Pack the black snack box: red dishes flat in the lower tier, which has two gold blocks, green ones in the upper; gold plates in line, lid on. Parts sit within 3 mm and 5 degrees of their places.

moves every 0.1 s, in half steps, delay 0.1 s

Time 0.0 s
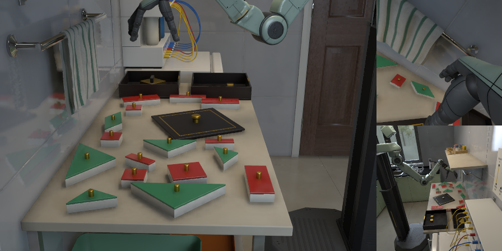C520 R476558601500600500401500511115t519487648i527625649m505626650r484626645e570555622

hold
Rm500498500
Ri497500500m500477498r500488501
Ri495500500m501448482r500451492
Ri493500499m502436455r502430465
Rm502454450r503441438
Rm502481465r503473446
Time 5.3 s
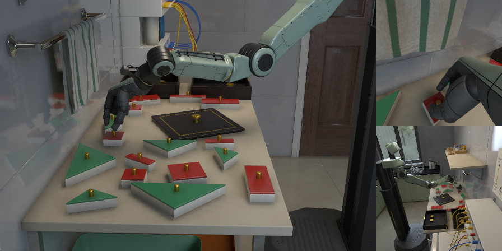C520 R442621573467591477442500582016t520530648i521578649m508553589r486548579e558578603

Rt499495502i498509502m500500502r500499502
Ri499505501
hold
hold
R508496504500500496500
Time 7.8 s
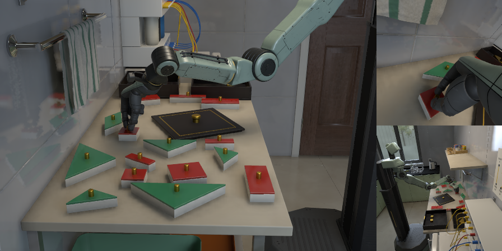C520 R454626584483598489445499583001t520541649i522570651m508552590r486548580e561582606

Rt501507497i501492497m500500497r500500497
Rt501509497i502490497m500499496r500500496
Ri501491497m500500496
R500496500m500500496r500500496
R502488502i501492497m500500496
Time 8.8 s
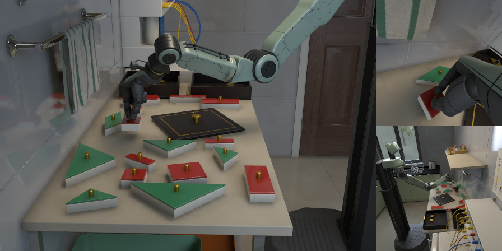C520 R457616588482598489444499583000t519541649i522568650m508552580r486549571e562584608

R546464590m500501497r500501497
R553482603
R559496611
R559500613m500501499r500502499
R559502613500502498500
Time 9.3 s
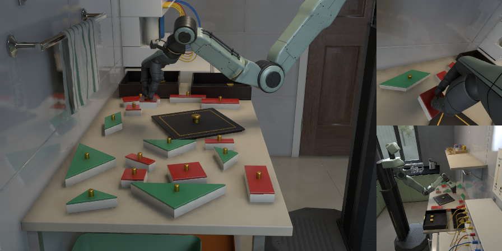C520 R470607614482598489444500583000t519541649i522568650m508553576r486550568e571597621

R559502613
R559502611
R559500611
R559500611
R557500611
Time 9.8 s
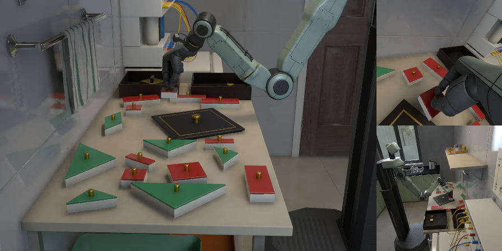C520 R487608645482598488445500583001t519542649i522568650m508554576r486552567e583607636

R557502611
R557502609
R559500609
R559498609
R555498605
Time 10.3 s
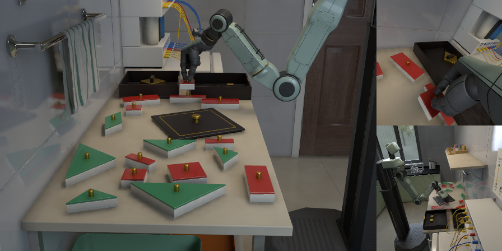C520 R501608672483598488445500583001t519542649i522568650m508554576r486552567e595612648

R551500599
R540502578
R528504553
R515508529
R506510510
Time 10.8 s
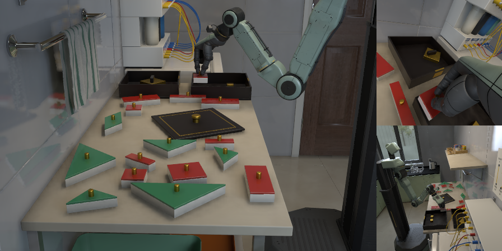C520 R515608698483598488445500583001t519542649i522568650m508554576r486552567e601613656

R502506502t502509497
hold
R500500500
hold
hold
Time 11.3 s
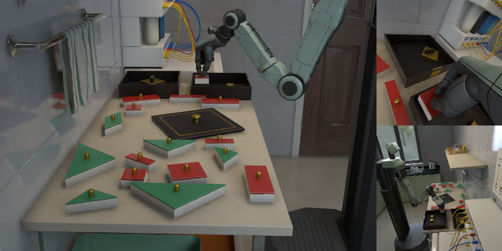C520 R516610701483598489445500583000t520542648i522568650m508554576r486552567e602613656

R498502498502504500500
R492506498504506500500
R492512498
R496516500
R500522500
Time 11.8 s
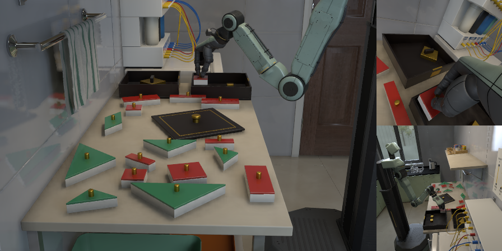C520 R515611700483598491447499585000t520542648i522568650m508554576r486552567e603614654

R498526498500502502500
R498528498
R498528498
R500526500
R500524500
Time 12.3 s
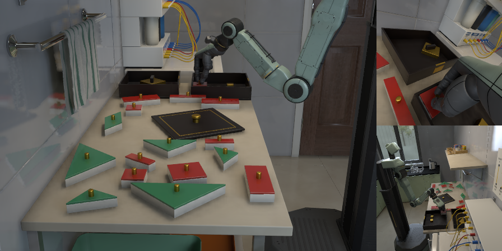C520 R515619700482598491448498585000t520542648i522568650m508554576r486552567e607615652

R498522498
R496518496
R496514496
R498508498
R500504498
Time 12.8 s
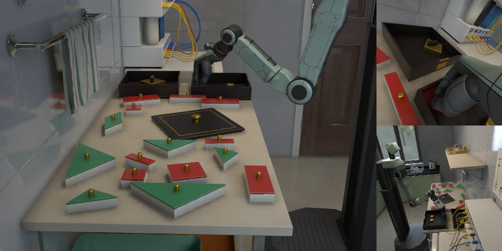C520 R514624699482598491448498585000t520542648i522568650m508554576r486552567e610616651

R500502500
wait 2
R500502500t502506498i501494498
R500504500t500502500i500498500
Rt500499500i500501500
R500500500
R500492500t500499500i500501500
R500480500t500499500i500501500
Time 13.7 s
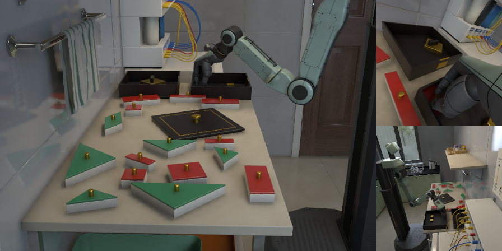C520 R514625699482598491448498585003t520540648i522570650m508554576r486552567e610616651

R500468498t500497500i499503500
R498462494t500493500i499508500m500500502r500498504
R495474480500496500500t500490500i498511500m500498508r500498506
R490492459500494500500i499509500m500499506r500499506
R483500429498492500500t500496500m500499509r500499507
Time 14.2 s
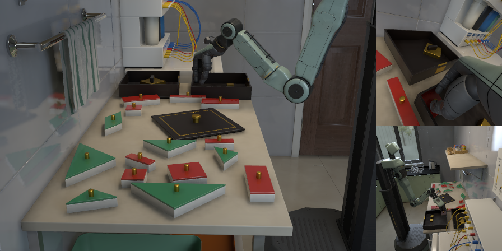C520 R514618697482598491447498585013t519533648i521577650m508553579r487550571e607615652

R479500403498488502500m500500506r500499506
R475500391498486504500m500500506r500499505
R471500385496484504500
R472500381496484502500r500499501
R472500381496486502500
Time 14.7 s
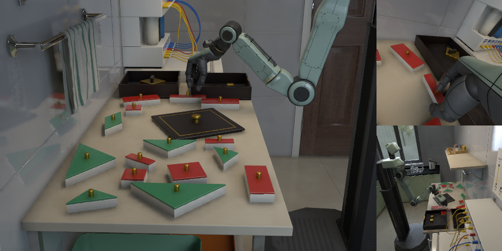C520 R507618671481597488438498578019t519529648i520582650m508552589r487549579e608616645

R472500381496486504500
R472500381494484504500
R471500383494484502500
R472500381496484502500
R472500381496484502500
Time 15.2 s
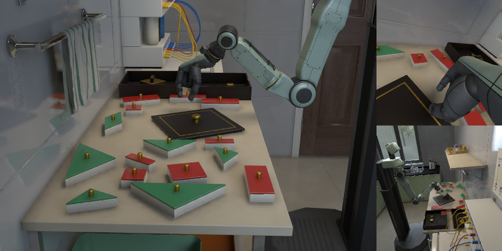C520 R499618637481597482428499569019t519529648i520582650m508553589r487548579e604615638

R472500381494484504500
R471500383494484504500
R471498383496484502500
R471498383496484502500
R472500381494486504500
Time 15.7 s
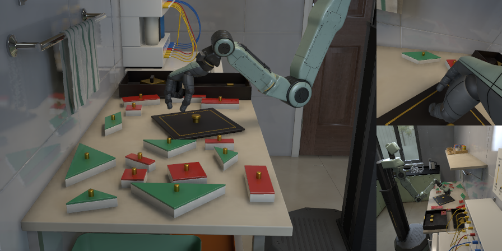C520 R491618604482596477418499558019t519529648i520582650m508553589r487548579e596612628

R472500381494486504500
R469498382496484502500
R469500382496484502500
R469500382494484502500
R471498383494486502500
